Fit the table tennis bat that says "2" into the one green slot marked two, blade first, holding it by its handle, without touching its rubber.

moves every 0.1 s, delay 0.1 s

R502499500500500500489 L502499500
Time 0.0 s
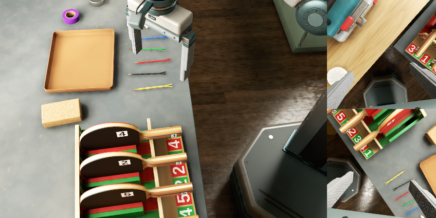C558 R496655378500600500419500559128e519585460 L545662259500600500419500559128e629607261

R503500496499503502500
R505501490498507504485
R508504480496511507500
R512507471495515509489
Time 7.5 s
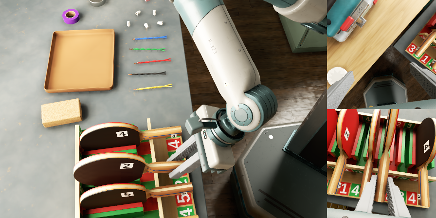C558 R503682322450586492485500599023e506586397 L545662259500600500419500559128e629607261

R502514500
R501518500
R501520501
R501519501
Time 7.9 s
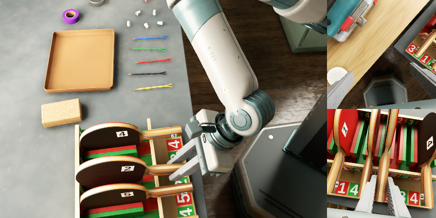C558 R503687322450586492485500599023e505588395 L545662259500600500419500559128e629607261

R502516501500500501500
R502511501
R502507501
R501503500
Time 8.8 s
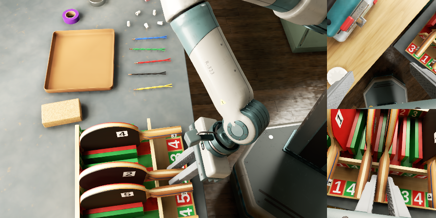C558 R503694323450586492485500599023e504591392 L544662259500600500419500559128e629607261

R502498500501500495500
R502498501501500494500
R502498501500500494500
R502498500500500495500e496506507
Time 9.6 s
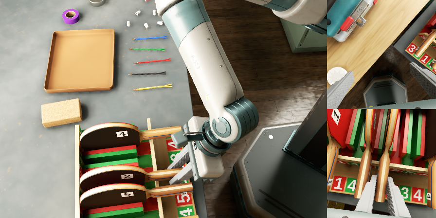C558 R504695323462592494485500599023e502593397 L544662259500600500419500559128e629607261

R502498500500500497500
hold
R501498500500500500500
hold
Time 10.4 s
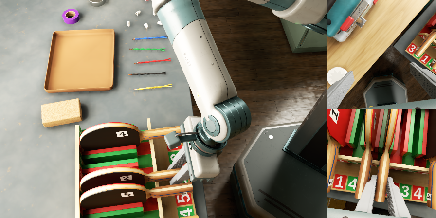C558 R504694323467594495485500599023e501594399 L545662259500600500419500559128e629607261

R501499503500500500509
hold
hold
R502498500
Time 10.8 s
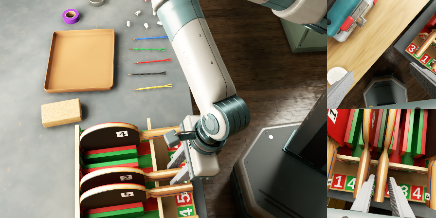C558 R504695323467594495485500599032e501594399 L545662259500600500419500559128e629607261

R502493500
R502485500
R503472501
R506461501
R512451502e511479509
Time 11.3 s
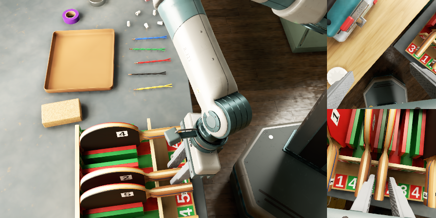C558 R504692323467594495485500599032e502592400 L544662259500600500419500559128e629607261

R519446503e513476508
R527448503e514476505
R532455504e515476501
R534465504e514479497
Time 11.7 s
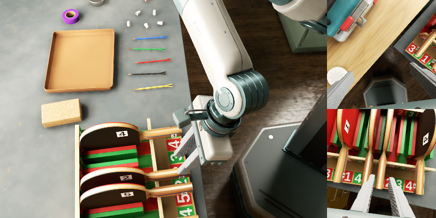C558 R509675324467594494485501599032e506584404 L545662259500600500419500559128e629607261

R532475505501500500540e512483496
R526484504501500500540
R518490503501500500531
R511494502
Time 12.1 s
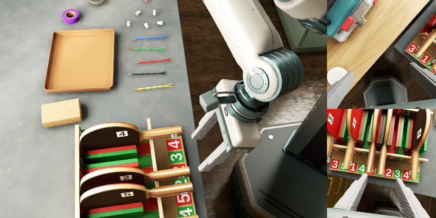C558 R519666326467594495485500599072e510578404 L545662259500600500419500559128e629607261

hold
R503498500
hold
hold
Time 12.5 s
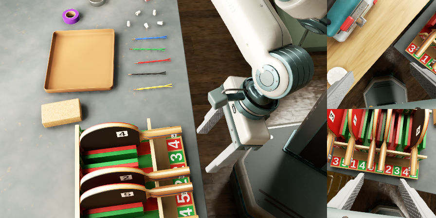C558 R521664326467594495485499599080e511576404 L544662259500600500419500559128e629607261

hold
hold
hold
hold
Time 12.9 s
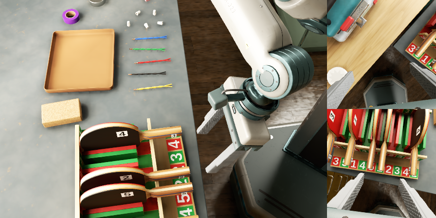C558 R521664326467594496485499599080e511576404 L545662259500600500419500559128e629607261

hold
hold
hold
hold
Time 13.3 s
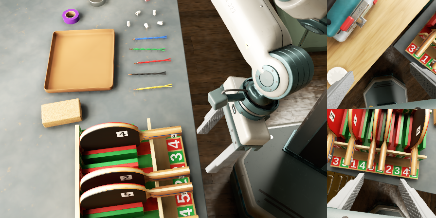C558 R521664326467594496485499599080e511576404 L545662259500600500419500559128e629607261

done
